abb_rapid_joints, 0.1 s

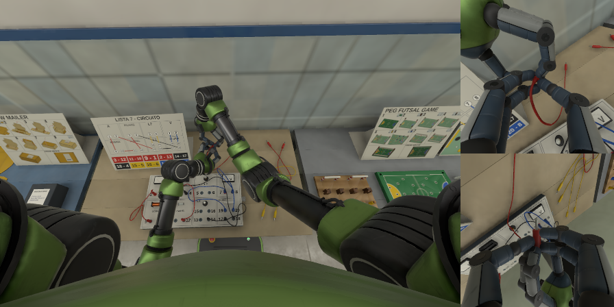R joints -31 33 77 20 -105 154, 499 67 220, -39 -31 -87, -28 -85 44, 6, tips 0 -12 129, 12 12 131, -12 10 129. L joints -10 -20 128 38 -73 37, 484 79 227, 87 -20 -46, -42 -79 -45, 0, tips 0 8 143, 12 -12 146, -12 -1 142. Torso joints 716. Base. Head 0 62. Camera 96 1 905, 47 0 -88, 0 -100 0
T_ROB_R: MoveAbsJ [-31.3,32.6,77.0,19.8,-105.1,154.5], vmax, fine, tool0;
T_ROB_R: g_MoveTo 5.9;
T_ROB_R: Set_thumb [0.0,-12.2,128.9];
T_ROB_R: Set_index [11.5,11.6,131.0];
T_ROB_R: Set_middle [-11.5,10.0,128.8];
T_ROB_L: MoveAbsJ [-9.8,-20.4,127.7,37.6,-73.5,36.7], vmax, fine, tool0;
T_ROB_L: g_MoveTo 0.0;
T_ROB_L: Set_thumb [0.0,8.5,142.8];
T_ROB_L: Set_index [11.5,-12.4,145.7];
T_ROB_L: Set_middle [-11.5,-1.3,142.0];
Set_torso [716.4];
Set_base [0.0,0.0,0.0];
Set_head [0.0,62.0];

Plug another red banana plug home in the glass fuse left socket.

T_ROB_R: MoveAbsJ [-31.4,32.5,77.2,19.8,-105.1,154.4], vmax, fine, tool0;
T_ROB_R: g_MoveTo 8.1;
T_ROB_R: Set_thumb [0.0,-13.7,129.0];
T_ROB_R: Set_index [11.5,13.1,131.5];
T_ROB_R: Set_middle [-11.5,12.1,129.9];
T_ROB_L: MoveAbsJ [-9.7,-20.2,127.6,37.7,-73.6,36.7], vmax, fine, tool0;
T_ROB_L: Set_thumb [0.0,-4.3,136.3];
T_ROB_L: Set_index [11.5,2.5,139.9];
T_ROB_L: Set_middle [-11.5,3.7,139.6];
